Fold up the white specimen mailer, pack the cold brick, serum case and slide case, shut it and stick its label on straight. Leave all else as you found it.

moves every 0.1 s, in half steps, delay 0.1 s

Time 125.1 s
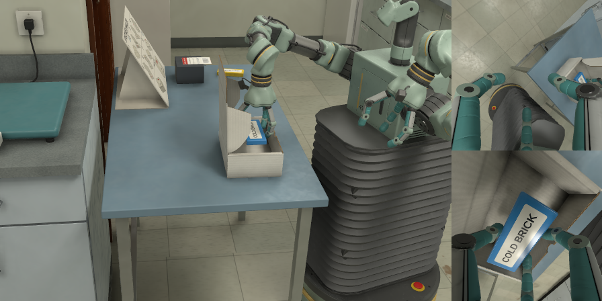C529 R527698635500600500599500511066t500449646i529519646m469519645e533643705 L597658564456590499410456504081t500549647i542476647m458476647e674648542

R502570501
R502544501
R500530503
R502516504
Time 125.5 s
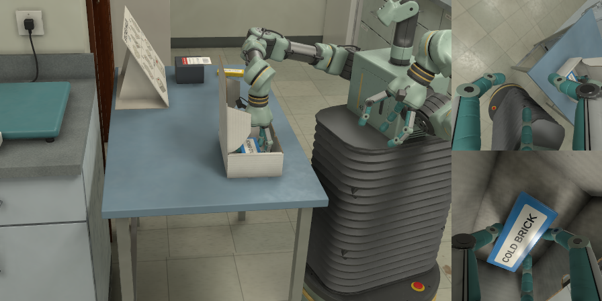C529 R527712635500600500599500511066t500449646i529519646m469519645e530652706 L597658564456590499410456504081t500549647i542476647m458476647e674648542

hold
hold
hold
R502498501t500515498i496494498m503495499
Rt500505500i499497500m500497500
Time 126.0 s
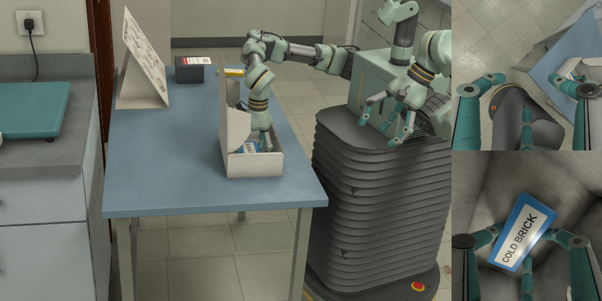C529 R527715635500600500599500511066t500449646i529520646m469520646e530653706 L598658564456590499410456504081t500549647i542476647m458476647e674648542

Rt500499500i501500500m499500500
Rt500497500i503500500m498500500
Rt500497500i504501500m497501500
Rt500497500i504501500m496502500
Rt500492500i515507501m486507501
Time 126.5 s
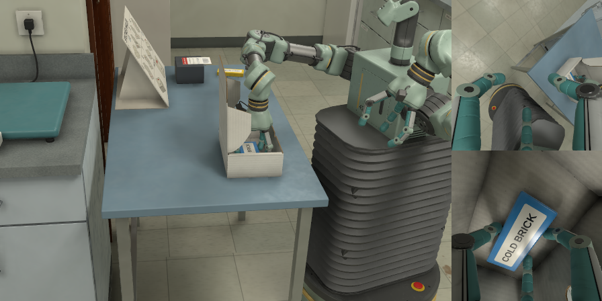C529 R527715635500600500599500511073t500445646i532521646m466521646e530653706 L598658564456590499410456504081t500549647i542476647m458476647e674648542

Rt500495500m487506501
Rt500499500i511505500
Rt500504500i505502500
Rt500505500
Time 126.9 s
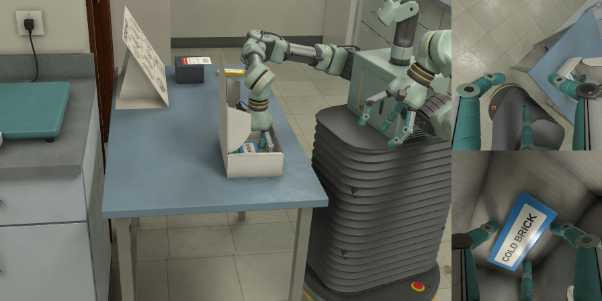C529 R527715635500600500599500511094t500441647i546527647m454527647e530653706 L597658564456590499410456504081t500549647i542476647m458476647e674648542

Rt500504500m499500500
Rm499500500
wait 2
R500462503
R500426503
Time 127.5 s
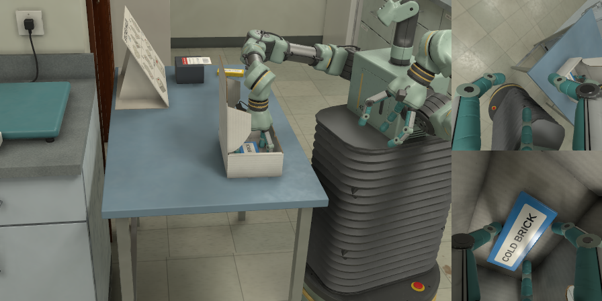C529 R527714635500600500599500511093t500445647i547528647m453527647e530653706 L597658564456590499410456504081t500549647i542476647m458476647e674648542

R503394502
R510386503
R526390505
R547400508
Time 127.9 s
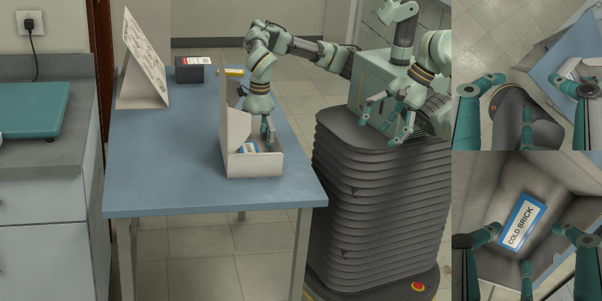C529 R527699635500600500599500511093t500445647i547528647m453527647e533645706 L598658564456590499410456504081t500549647i542476647m458476647e674648542

R571422512
R585444515
R569466513
hold
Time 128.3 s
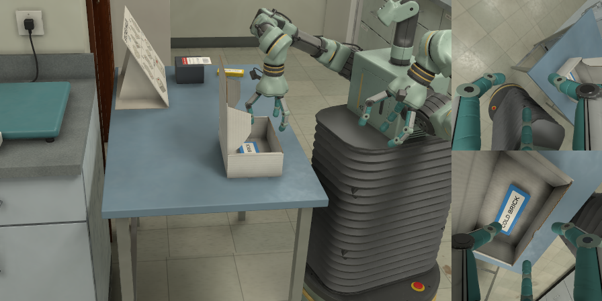C529 R540687637499600500599501511093t500445647i547528647m453527647e537635707 L598658564456590499410456504081t500549647i542476647m458476647e674648542

hold
hold
hold
hold
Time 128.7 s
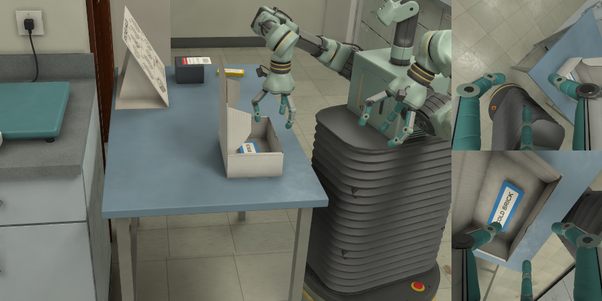C529 R541686637500600500599500511093t500445647i547528647m453527647e537634707 L597658564456590499410456504081t500549647i542476647m458476647e674648542

B500502495
B501507482
B502514464
B504520448
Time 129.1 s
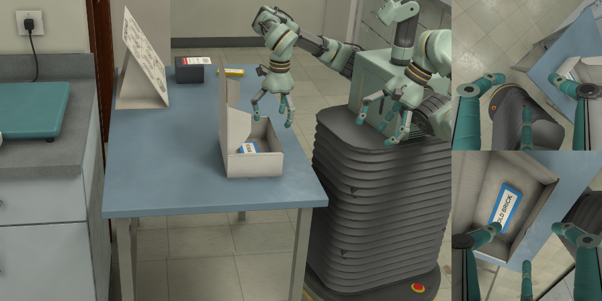C529 R540686640500600500600500506093t500445647i547528647m453527647e539634709 L593658565455590501411456508081t500549647i542476647m458476647e668648539

B505523439
B505524438
B504521446
B502515460
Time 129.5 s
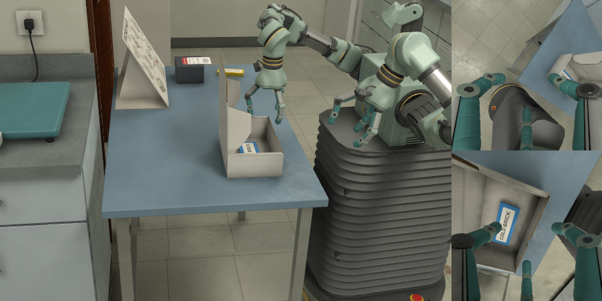C529 R535686648500600500599500489093t500445647i547528647m453527647e547634718 L575658565457590508413456523081t500549647i542476647m458476647e645648528

B501507479
hold
hold
hold
